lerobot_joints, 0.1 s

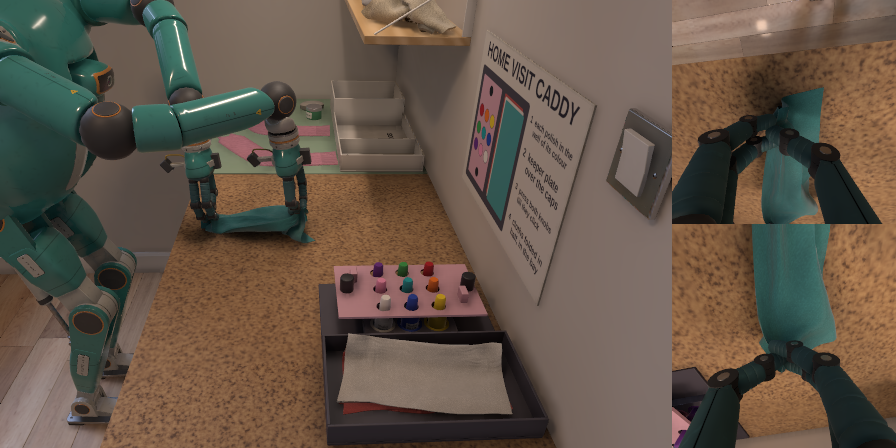R joints 78 53 -50 72 71 -86 -49, 624 -275 854, 15 1 -99, 14 99 3, 0, tips 0 -5 141, 12 -8 142, -12 7 145. L joints 129 -9 -120 54 -50 49 157, 439 -244 822, 13 -12 -98, 15 98 -10, 0, tips 0 -11 140, 12 -16 145, -12 -11 143. Torso joints 443. Base. Camera 637 -1259 1411, 6 85 -52, 100 -5 3
{"right_j1.pos": 78.1, "right_j2.pos": 53.1, "right_j3.pos": -50.5, "right_j4.pos": 72.4, "right_j5.pos": 71.1, "right_j6.pos": -85.7, "right_j7.pos": -49.4, "right_grip.pos": 0, "right_thumb_x.pos": 0.0, "right_thumb_y.pos": -4.8, "right_thumb_z.pos": 140.8, "right_index_x.pos": 11.5, "right_index_y.pos": -8.0, "right_index_z.pos": 142.1, "right_middle_x.pos": -11.5, "right_middle_y.pos": 7.1, "right_middle_z.pos": 144.5, "left_j1.pos": 129.1, "left_j2.pos": -9.3, "left_j3.pos": -119.9, "left_j4.pos": 54.1, "left_j5.pos": -50.0, "left_j6.pos": 48.6, "left_j7.pos": 157.5, "left_grip.pos": 0, "left_thumb_x.pos": 0.0, "left_thumb_y.pos": -10.7, "left_thumb_z.pos": 139.8, "left_index_x.pos": 11.5, "left_index_y.pos": -16.4, "left_index_z.pos": 144.6, "left_middle_x.pos": -11.5, "left_middle_y.pos": -11.0, "left_middle_z.pos": 143.0, "t1.pos": 443.1, "forward.pos": 0.0, "left.pos": 0.0, "turn_left.pos": 0.0}

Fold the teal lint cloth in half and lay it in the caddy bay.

{"right_j1.pos": 77.3, "right_j2.pos": 52.9, "right_j3.pos": -50.7, "right_j4.pos": 70.3, "right_j5.pos": 70.8, "right_j6.pos": -84.9, "right_j7.pos": -50.4, "right_grip.pos": 0, "right_thumb_x.pos": 0.0, "right_thumb_y.pos": 13.6, "right_thumb_z.pos": 129.6, "right_index_x.pos": 11.5, "right_index_y.pos": -21.8, "right_index_z.pos": 133.0, "right_middle_x.pos": -11.5, "right_middle_y.pos": -10.9, "right_middle_z.pos": 135.4, "left_j1.pos": 128.0, "left_j2.pos": -10.4, "left_j3.pos": -119.9, "left_j4.pos": 52.2, "left_j5.pos": -50.2, "left_j6.pos": 49.0, "left_j7.pos": 156.0, "left_grip.pos": 0, "left_thumb_x.pos": 0.0, "left_thumb_y.pos": -25.7, "left_thumb_z.pos": 127.3, "left_index_x.pos": 11.5, "left_index_y.pos": -1.2, "left_index_z.pos": 137.9, "left_middle_x.pos": -11.5, "left_middle_y.pos": 2.6, "left_middle_z.pos": 136.8, "t1.pos": 443.1, "forward.pos": -0.1, "left.pos": 0.2, "turn_left.pos": 0.0}
